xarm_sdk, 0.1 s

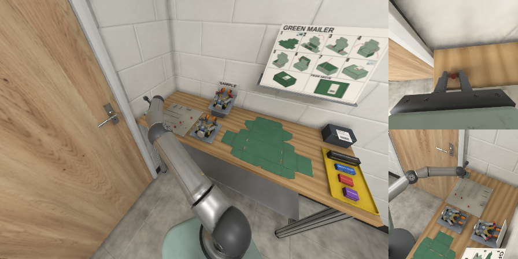R 849 165 12, 45 38 -81, 64 -77 0, 27. Base. Head -21 44. Camera 9 121 627, 67 -26 -69, -36 -93 0
arm.set_servo_cartesian([848.8, 165.1, 11.6, 179.8, -36.1, 40.0])
arm.set_gripper_position(211)
base.move(0.0, 0.0, 0.0)
head.move(-20.9, 43.9)

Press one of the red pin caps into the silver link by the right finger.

arm.set_servo_cartesian([848.8, 165.2, 10.5, 179.8, -36.1, 39.5])
arm.set_gripper_position(2)
head.move(-20.7, 43.8)
